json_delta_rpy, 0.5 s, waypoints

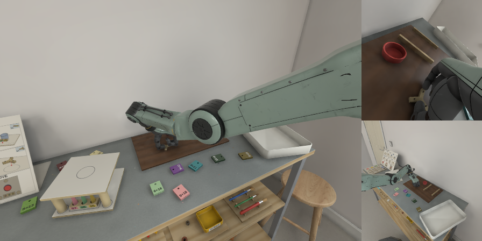R 708 170 7, 0 0 -100, -2 -100 0, 16, tips 23 31 129, 23 80 130, 8 52 86, -13 48 76. Base. Camera 77 376 500, 81 -36 -46, -43 -90 -5

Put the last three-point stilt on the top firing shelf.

{"arm": {"position": {"x": -0.3, "y": 3.0, "z": 18.9}, "rotation": {"roll": -0.5, "pitch": -0.1, "yaw": 1.5}, "grip": 0.01, "thumb": {"thumb_x": -0.1, "thumb_y": 2.8, "thumb_z": -1.1}, "index": {"index_x": 1.1, "index_y": -4.0, "index_z": -1.0}, "middle": {"middle_x": 1.0, "middle_y": 0.4, "middle_z": -6.7}, "ring": {"ring_x": 0.0, "ring_y": 1.1, "ring_z": -5.4}}}
